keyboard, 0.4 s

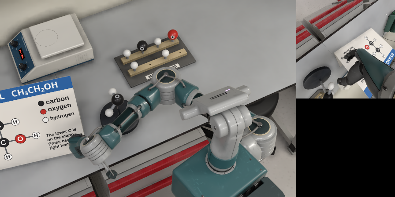R -214 1391 770, 18 56 81, -83 52 -18, 72, tips 15 3 125, 24 90 126, 6 90 126, -10 40 66, -22 39 59. Camera 1528, -1 83 56, 100 1 0

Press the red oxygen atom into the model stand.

> d24 r21 w43 k12 e2 l1 x13 thumb 0 3 0 index 0 -5 0 middle 0 -4 0
